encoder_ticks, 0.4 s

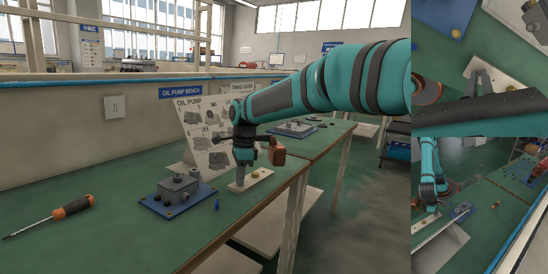R joints 41 13 96 0 71 102, 597 -466 29, 0 0 -100, 60 -80 0, 10. Camera 289 212 390, 53 -80 -28, -83 -56 4
2515,2190,3145,2050,2853,3209,10

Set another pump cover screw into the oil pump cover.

2491,2181,3089,2050,2919,3180,0
